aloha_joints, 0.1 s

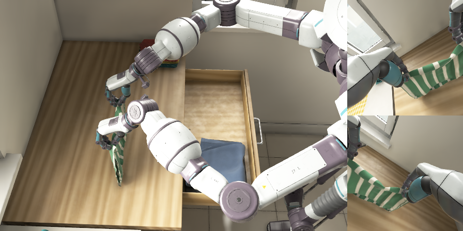R joints 101 40 -86 87 48 -62 59, 893 -176 345, 7 0 -100, 100 -4 7, 0, tips 23 53 151, 30 70 153, 6 65 152. L joints 87 25 -65 83 36 -73 50, 900 43 345, 7 -1 -100, -100 4 -7, 0, tips 23 -53 151, 30 -72 154, 6 -66 152. Torso joints 495. Base. Camera 682 1061 1618, -1 -67 -74, -100 1 1
[1.520, 0.443, -1.132, 1.448, 0.628, -1.277, 0.880, 0.00, 0.023, -0.053, 0.151, 0.030, -0.072, 0.154, 0.006, -0.066, 0.152, 1.758, 0.700, -1.510, 1.527, 0.835, -1.081, 1.038, 0.00, 0.023, 0.053, 0.151, 0.030, 0.070, 0.153, 0.006, 0.065, 0.152, 0.495, 0.000, 0.000, 0.000]

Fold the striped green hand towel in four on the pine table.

[1.543, 0.421, -1.126, 1.397, 0.640, -1.270, 0.855, 0.00, 0.026, -0.079, 0.139, 0.029, -0.052, 0.146, 0.006, -0.062, 0.150, 1.771, 0.678, -1.501, 1.478, 0.855, -1.075, 1.006, 0.00, 0.025, 0.077, 0.140, 0.029, 0.051, 0.145, 0.006, 0.060, 0.149, 0.495, 0.000, 0.000, 0.000]
